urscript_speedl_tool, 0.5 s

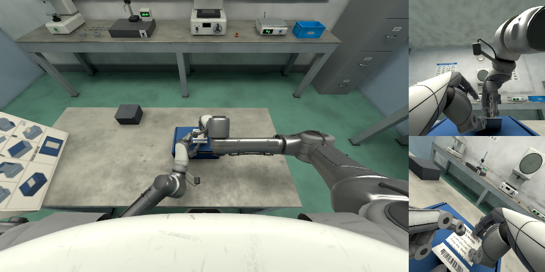R -5 584 418, -9 99 6, -21 -8 97, 34, tips 15 29 133, 25 76 135, 7 82 136, -11 44 71. L -39 551 350, 48 41 78, 30 75 -58, 27, tips 14 -21 134, 17 -81 136, 7 -47 80, -11 -43 71. Base. Head 0 56. Camera 676, 0 83 56, 100 0 0

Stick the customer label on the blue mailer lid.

speedl(in_tool([0.000, -0.001, 0.001, 0.00, 0.00, 0.00]), a=5) # right
rq_move(129) # right
set_thumb([0.000, -0.003, 0.000]) # right
set_index([0.000, 0.000, 0.000]) # right
set_middle([-0.001, -0.012, -0.001]) # right
set_ring([0.000, 0.000, 0.000]) # right
speedl(in_tool([0.006, 0.000, -0.001, -0.04, -0.10, 0.12]), a=5) # left
rq_move(188) # left
set_thumb([0.000, 0.000, 0.000]) # left
set_index([0.000, 0.000, 0.000]) # left
set_middle([0.000, 0.000, 0.000]) # left
set_ring([0.000, 0.000, 0.000]) # left
set_base([0.000, 0.000, 0.000])
set_head([0.00, 0.00])
